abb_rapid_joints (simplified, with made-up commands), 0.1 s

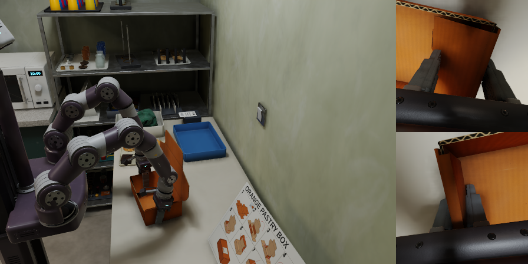R joints -11 47 18 90 1 39 5, 418 -118 820, -25 -3 -97, -9 100 -1, 16. L joints -10 33 19 110 14 19 2, 401 112 859, -2 -8 -100, -10 99 -7, 61. Torso joints 701. Base. Camera 245 -1126 1803, 29 83 -48, 95 -32 2
T_ROB_R: MoveAbsJ [-10.7,47.0,18.3,89.8,1.1,39.2,4.7], v10, fine, tool0;
T_ROB_R: g_MoveTo 16.4;
T_ROB_L: MoveAbsJ [-9.7,33.4,18.6,109.7,13.6,19.5,2.4], v10, fine, tool0;
T_ROB_L: g_MoveTo 61.4;
Set_torso [700.9];
Set_base [0.0,0.0,0.0];

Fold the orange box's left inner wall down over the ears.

T_ROB_R: MoveAbsJ [-10.9,49.6,17.9,87.8,1.0,41.9,4.5], v150, fine, tool0;
T_ROB_L: MoveAbsJ [-10.7,40.1,16.6,104.8,5.1,25.5,11.3], v300, fine, tool0;
T_ROB_L: g_MoveTo 47.3;
Set_torso [699.9];
Set_base [-0.1,0.1,0.0];
